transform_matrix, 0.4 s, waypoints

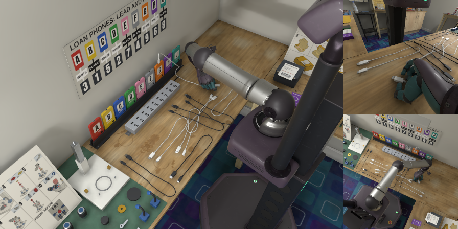R 475 -215 1, -36 -39 -85, -74 68 0, 14, tips 17 27 106, 17 68 107, 6 44 74, -10 40 66, -21 39 60. Base. Camera -175 811 1168, 45 -47 -76, -72 -69 0
matrix: -0.572 -0.737 -0.360 0.475 -0.625 0.676 -0.392 -0.215 0.532 0.001 -0.847 0.001; gripper: 0.014; thumb: 0.017 0.027 0.106; index: 0.017 0.068 0.107; middle: 0.006 0.044 0.074; ring: -0.010 0.040 0.066; little: -0.021 0.039 0.060
base: 0.000 0.000 0.000

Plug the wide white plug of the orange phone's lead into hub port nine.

matrix: -0.572 -0.737 -0.359 0.475 -0.624 0.676 -0.392 -0.215 0.532 0.000 -0.847 -0.005; thumb: 0.017 0.026 0.106
